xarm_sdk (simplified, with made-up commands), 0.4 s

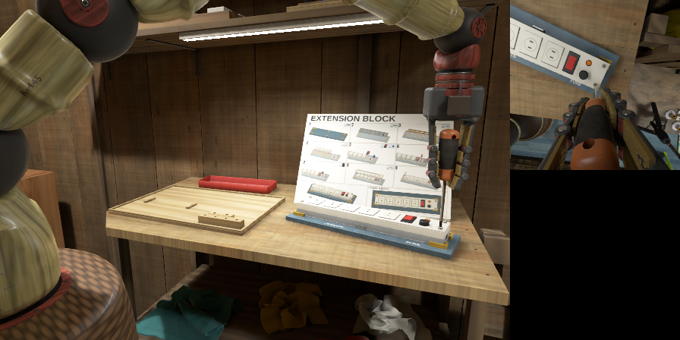R 705 -382 958, 0 0 -100, 48 -88 0, 27. Base. Camera -48 -530 1130, 74 64 -21, 65 -76 -2
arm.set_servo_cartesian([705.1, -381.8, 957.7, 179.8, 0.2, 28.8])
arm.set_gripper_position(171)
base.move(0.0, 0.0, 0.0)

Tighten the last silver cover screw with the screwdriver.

arm.set_servo_cartesian([704.7, -379.8, 963.3, 179.8, 0.1, 2.7])
arm.set_gripper_position(0)
base.move(0.0, -0.1, 0.0)
